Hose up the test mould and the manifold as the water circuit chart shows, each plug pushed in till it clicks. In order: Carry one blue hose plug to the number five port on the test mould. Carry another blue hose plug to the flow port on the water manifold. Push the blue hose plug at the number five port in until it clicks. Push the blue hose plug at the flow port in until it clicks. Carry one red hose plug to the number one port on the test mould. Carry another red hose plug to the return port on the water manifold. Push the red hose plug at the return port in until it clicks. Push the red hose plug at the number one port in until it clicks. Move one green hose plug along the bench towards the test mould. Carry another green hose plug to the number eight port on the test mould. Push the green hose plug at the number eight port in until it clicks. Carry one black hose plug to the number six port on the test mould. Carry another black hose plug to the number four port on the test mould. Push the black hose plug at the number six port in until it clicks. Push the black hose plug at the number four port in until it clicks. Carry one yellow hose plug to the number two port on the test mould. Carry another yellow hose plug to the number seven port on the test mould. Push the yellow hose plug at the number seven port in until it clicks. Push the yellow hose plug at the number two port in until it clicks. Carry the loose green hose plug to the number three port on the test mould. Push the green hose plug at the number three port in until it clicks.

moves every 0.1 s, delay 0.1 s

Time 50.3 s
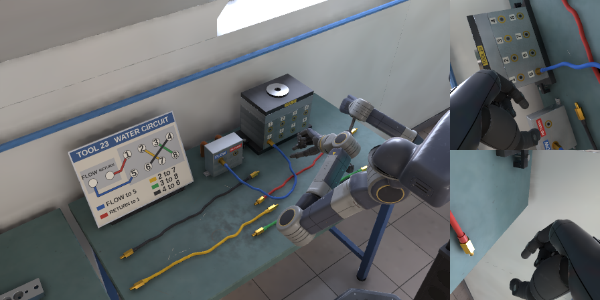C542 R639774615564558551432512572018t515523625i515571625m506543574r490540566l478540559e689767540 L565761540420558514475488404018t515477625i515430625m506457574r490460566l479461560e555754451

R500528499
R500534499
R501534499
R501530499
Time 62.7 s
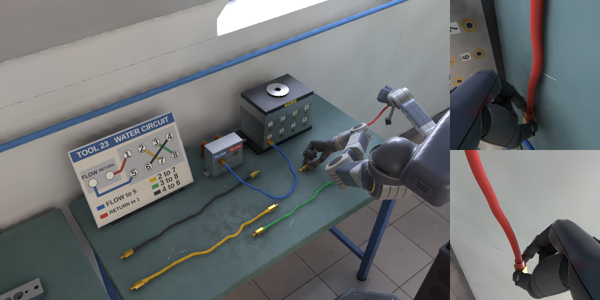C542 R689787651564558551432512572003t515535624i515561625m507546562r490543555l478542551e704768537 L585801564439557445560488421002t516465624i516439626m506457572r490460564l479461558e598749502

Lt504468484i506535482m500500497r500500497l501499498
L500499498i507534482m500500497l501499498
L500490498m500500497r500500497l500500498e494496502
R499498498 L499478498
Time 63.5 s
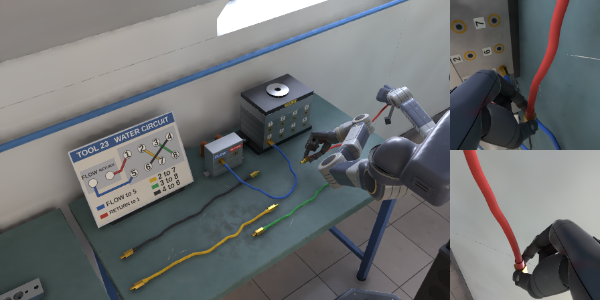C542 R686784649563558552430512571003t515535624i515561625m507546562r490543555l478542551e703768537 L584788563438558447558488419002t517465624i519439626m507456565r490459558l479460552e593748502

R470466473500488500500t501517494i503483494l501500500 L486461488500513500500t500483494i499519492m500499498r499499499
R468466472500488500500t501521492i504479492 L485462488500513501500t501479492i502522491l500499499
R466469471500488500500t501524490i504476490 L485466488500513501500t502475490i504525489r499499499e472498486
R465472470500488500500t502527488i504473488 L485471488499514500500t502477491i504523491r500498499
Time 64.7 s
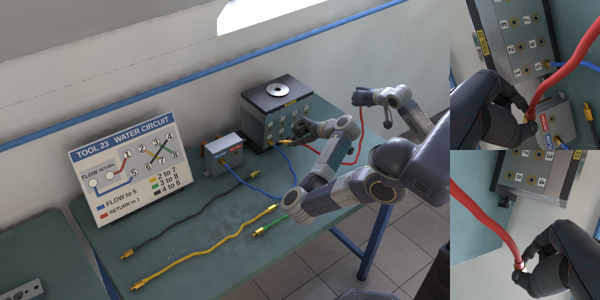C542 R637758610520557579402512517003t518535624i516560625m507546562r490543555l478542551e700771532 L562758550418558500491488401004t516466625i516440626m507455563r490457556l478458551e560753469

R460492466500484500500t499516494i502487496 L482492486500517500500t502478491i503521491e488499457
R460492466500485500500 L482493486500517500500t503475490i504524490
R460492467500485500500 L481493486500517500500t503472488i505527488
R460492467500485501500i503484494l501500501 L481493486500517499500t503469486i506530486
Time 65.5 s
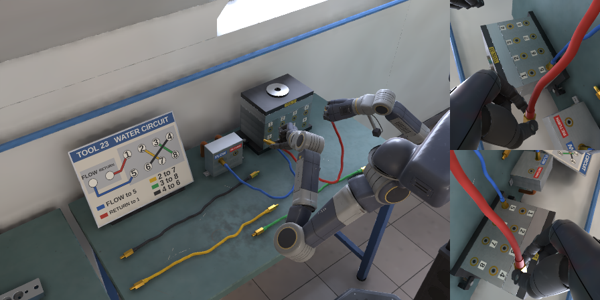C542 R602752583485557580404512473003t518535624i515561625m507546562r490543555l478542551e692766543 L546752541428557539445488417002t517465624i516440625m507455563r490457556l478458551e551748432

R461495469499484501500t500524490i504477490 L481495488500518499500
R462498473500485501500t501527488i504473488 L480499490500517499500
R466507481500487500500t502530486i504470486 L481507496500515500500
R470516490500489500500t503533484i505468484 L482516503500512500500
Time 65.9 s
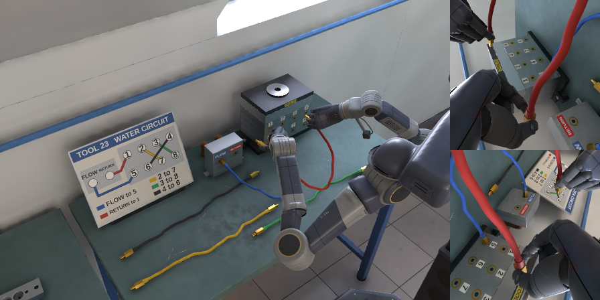C542 R583750570467558575413512452002t517536624i517561625m507546562r490543555l478542551e683761549 L538751536441558556426488434002t517465624i516440625m507455563r490457556l478458551e548737419

R475526501500494501500 L484527509500507500500t501474488i505527488e501507507
R481534509500498501500 L486535514t500482493i503519493m500500499r500500499e502512513
R486538514 L489539517t500485495i503516495e503515517
R489538516 L490539517t500481493i503519493e503515519
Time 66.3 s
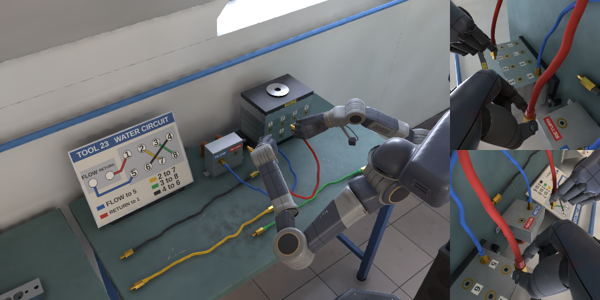C542 R571761569460558571419512443002t517536624i516561625m507546562r490543555l478542551e680761549 L530762540448558563419488443003t517465624i515440626m507455563r490457555l478458551e548739421

R491537517 L490538516t501477491i504523491r499500500e503514520
R492536516 L491535515t501474489i505526489m500500501e503513520
R493528513 L493528512t502471487i506529486e503510517
R496519509 L496519509t502468485i506532484
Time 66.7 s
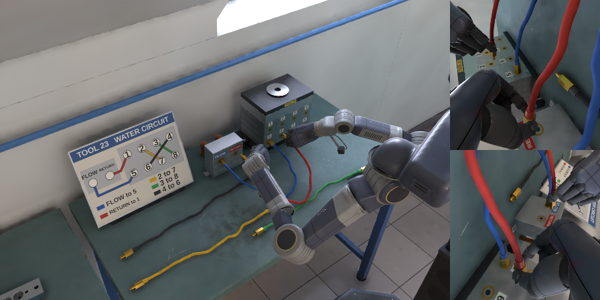C542 R565779577460558571419512443002t517536624i516561625m507546562r490543555l478542551e680762547 L524781548448558563419488443003t516465624i515440626m507455562r489457555l478458550e550746429

R499509504 L499509504t502469486i506530485
Rt502526489i505474489 Lt501477491i504523491m500500499
Rt500518493i503482493l500501499 L501498499t500484494i502516494
Rt500515495i503485495
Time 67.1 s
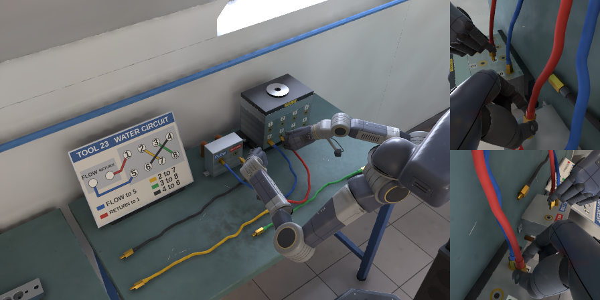C542 R564783578459558571419512443002t517536624i515561625m507546562r490543555l478542551e680762547 L523785550448558563419488443003t516465624i517440626m507455562r489457555l478458550e551748432

L501499500
Rl500499501 Lm500500501
R502500501 L502499501
R503500501 L503498501
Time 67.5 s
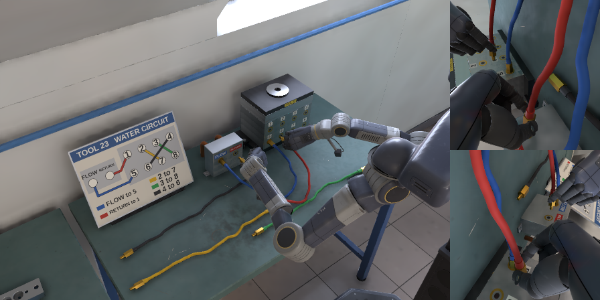C542 R564783578459558571419512443003t516535624i517561625m507546562r490543555l478542550e680762547 L523785550448558563419488443003t516466624i515440626m507455562r489457555l478458550e551748432

L503498501
hold
hold
hold
L499499505498500499500
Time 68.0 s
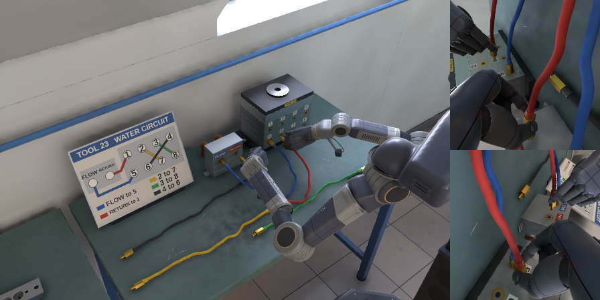C542 R564783579459558571419512443003t516535624i517561625m507546562r490543555l478542551e680762547 L523784551448558563419488443003t516466624i515440626m507455562r489457555l478458550e551748432

L497498510497501498500
L496498512497501498500
L496498511497500498500
L498498507
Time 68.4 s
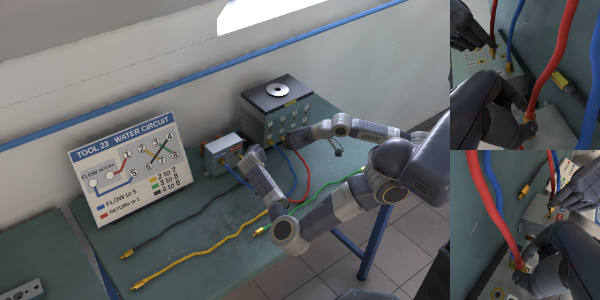C542 R564783579459558571419512443003t516535624i517561625m507546562r490543555l478542551e680762547 L522784554449560562418488444003t516466624i515440626m507455562r489457555l478458550e548745437

hold
hold
hold
hold
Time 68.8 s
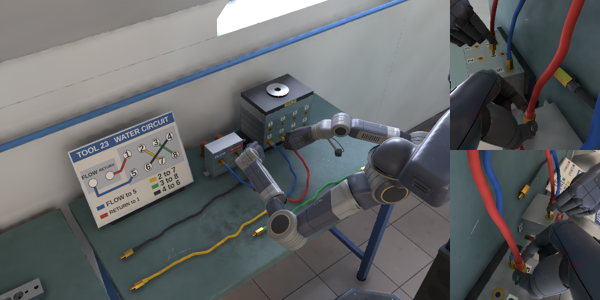C542 R564783579459558571419512443003t516535624i517561625m507546562r490543555l478542551e680762547 L521784556450563560418488444003t516466624i515440626m507455562r489457555l478458550e547744440

hold
L501500501
L500500501
L499499501
L499498500
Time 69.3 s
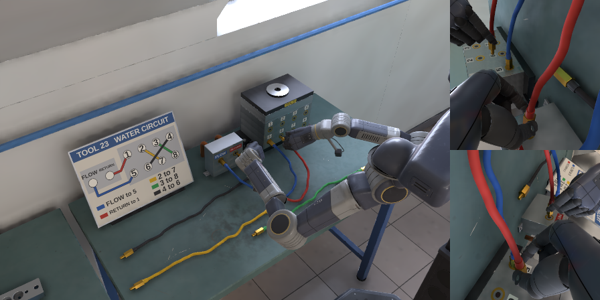C542 R564783579459558571419512443003t516535624i517561625m507546562r490543555l478542551e680762547 L521785556450563560418488444003t516466624i515440626m507455562r489457555l478458550e547744440

L499499500
L498499500
Rt502516494i501485495 L499499501
L500499502
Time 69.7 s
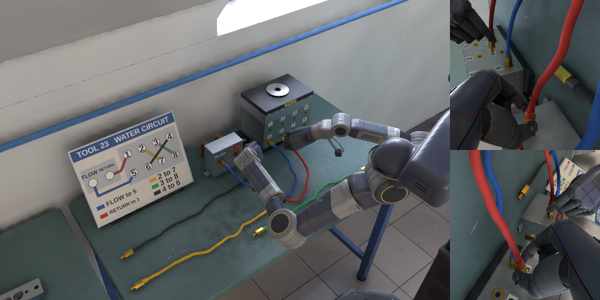C542 R564783579459558571419512443003t516535624i517561625m507546562r490543555l478542551e680762547 L519785557450562560418488444003t516466624i515440626m507455562r489457555l478458550e547744441

L501499502
hold
hold
L499498502t500483494i503518494
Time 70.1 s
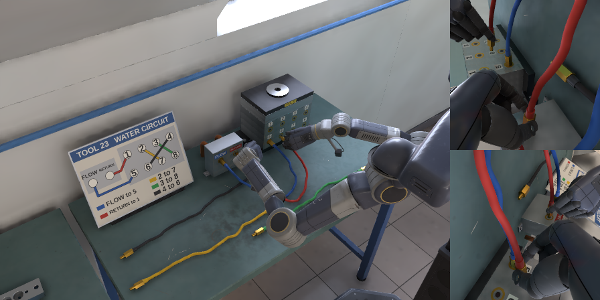C542 R564783579459558571419512443003t517535624i515561625m507546562r490543555l478542551e680762547 L519785557450563560418488444003t516466624i515440626m507455562r489457555l478458550e546744441

L497498503t500482494i503519493
L495498504t501480493i504521492
L493498505t501476490i505525489
L493498506t501472488i505528487
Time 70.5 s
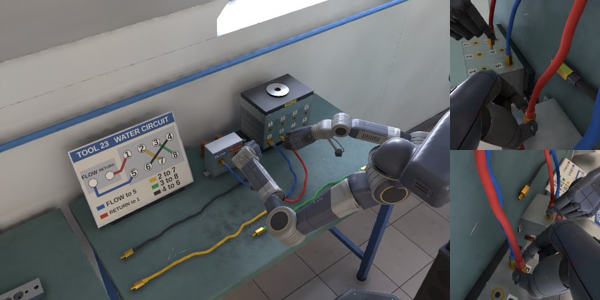C542 R565783578459558571419512443003t517535624i515561625m507546562r490543555l478542551e680762547 L518784558450563560418488445003t516465624i516440626m507455562r489457555l478458550e546743443

L493498505t502469485i506531484
L493498504t502465483i507534482
Lt503462480i507537479
Rt500515495 Lt503463480
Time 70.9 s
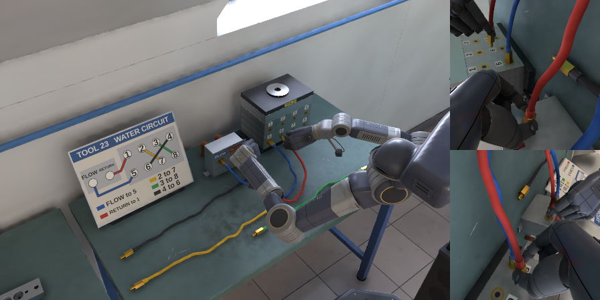C542 R565783578459558571419512443003t517535624i515561625m507546562r490543555l478542551e680762547 L517784559451563560417488445002t517465624i516440625m507455563r489457555l478458550e546743445

hold
L495499503t502466482i507536480
L498499501t501469485i506533483
L500499500t500477491i504525490e499498498
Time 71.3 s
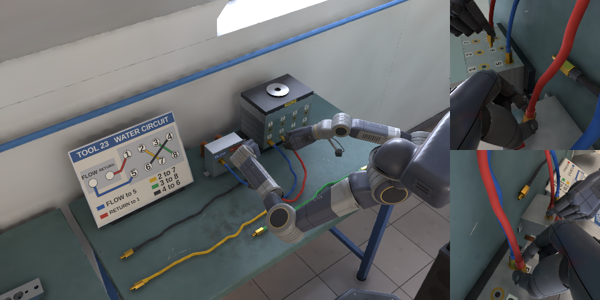C542 R565783578459558571419512443003t516535624i515561625m507546562r490543555l478542551e680762547 L517784559451563560417488445002t517464624i516440625m507455563r489457555l478458550e546743445

L500499500t500492497i501509497
Lt501500500i501499500
Lt501501500i501498500
Lt500502500i500497500
